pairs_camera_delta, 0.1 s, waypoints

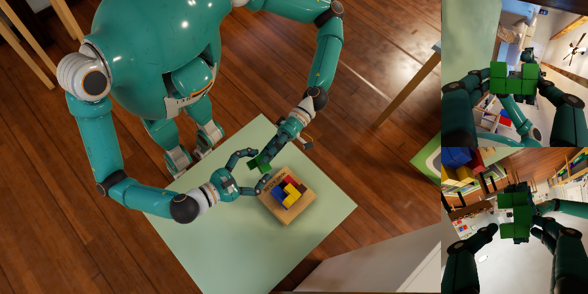R 103 51 871, 82 -42 39, -50 -86 11, 55, tips 0 -37 145, 12 35 147, -12 35 147. L 119 39 892, -65 75 -10, -1 -14 -99, 69, tips 0 42 146, 12 -44 147, -12 -44 146. Base. Camera 1798, -2 -41 -91

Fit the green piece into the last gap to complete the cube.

R: grip=+12 thumb thumb_x=+0 thumb_y=-6 thumb_z=+0 index index_x=+0 index_y=+6 index_z=+0 middle middle_x=+0 middle_y=+6 middle_z=+0 | L: position x=+0 y=+0 z=+0 rotation rx=+0.1 ry=+0.2 rz=+0.3 grip=-15 thumb thumb_x=+0 thumb_y=-24 thumb_z=-4 index index_x=+0 index_y=+19 index_z=-2 middle middle_x=+0 middle_y=+20 middle_z=-2 | base forward=+0 left=+0 turn_left=+0.0
